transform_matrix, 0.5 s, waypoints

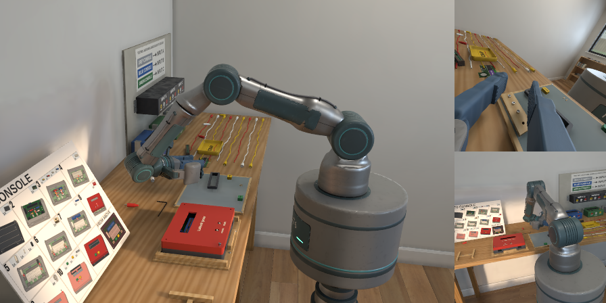R 438 -289 58, -86 -48 -19, -49 87 2, 42. Base. Camera 680 1176 660, -21 -91 -35, -98 21 4
matrix: -0.155 -0.489 -0.858 0.438 -0.112 0.872 -0.477 -0.289 0.982 0.022 -0.190 0.058; gripper: 0.042
base: 0.000 0.000 0.000

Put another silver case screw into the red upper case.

matrix: -0.161 -0.483 -0.861 0.438 -0.112 0.876 -0.470 -0.294 0.981 0.020 -0.195 0.039
